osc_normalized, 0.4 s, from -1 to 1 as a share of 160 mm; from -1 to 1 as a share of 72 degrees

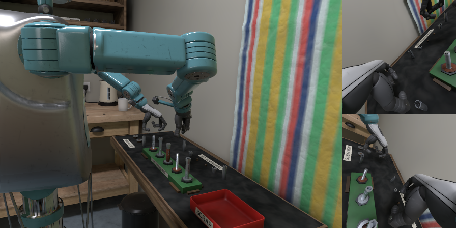R 494 36 127, -5 6 -100, 76 65 0, 24, tips 16 20 107, 16 74 109, 6 43 74. L 484 283 76, -1 -9 -100, -97 23 -1, 24, tips 16 -19 107, 16 -73 108, 6 -44 74. Base. Camera 37 -815 422, 43 88 -21, 90 -43 4

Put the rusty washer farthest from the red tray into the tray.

[-0.278, 0.570, -0.002, 0.018, 0.026, 0.192, 0.61, 0.005, 0.032, -0.006, 0.004, -0.041, -0.004, 0.000, 0.000, 0.000, -0.264, 0.324, -0.182, -0.028, 0.003, 0.011, 0.56, -0.001, -0.004, -0.004, 0.000, 0.005, -0.006, 0.000, 0.006, -0.004, 0.000, 0.000, 0.000]
